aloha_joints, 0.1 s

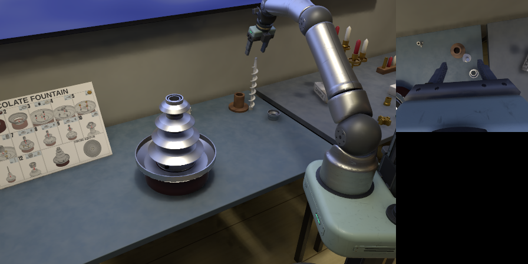R joints 76 49 -2 52 7 61 -16, 229 -719 308, 15 -29 -95, -89 -46 0, 74. Torso joints 505. Base. Camera 476 828 874, 0 -84 -54, -100 -1 1
[1.323, 0.863, -0.034, 0.906, 0.120, 1.057, -0.287, 0.67, 0.505, 0.000, 0.000, 0.000]

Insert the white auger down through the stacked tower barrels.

[1.340, 0.902, -0.036, 0.846, 0.123, 1.060, -0.296, 0.67, 0.505, 0.000, 0.000, 0.000]
